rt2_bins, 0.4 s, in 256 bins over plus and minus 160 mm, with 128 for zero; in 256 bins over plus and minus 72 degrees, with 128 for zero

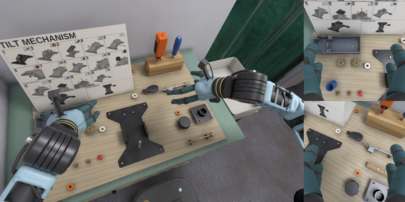R 499 -84 222, 61 29 -74, 43 -90 0, 112, tips 19 -66 131, 19 66 131, -19 66 131, -19 -66 131. L 504 293 221, 67 0 -74, -1 -100 0, 112, tips 19 66 131, 19 -66 131, -19 -66 131, -19 66 131. Base. Camera 253 182 692, 42 -25 -87, -33 -94 11

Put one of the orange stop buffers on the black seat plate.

0 125 120 74 128 123 107 72 128 141 128 128 116 128 128 116 128 128 140 128 128 128 128 128 128 128 0 128 128 128 128 128 128 128 128 128 128 128 128 128 128 128
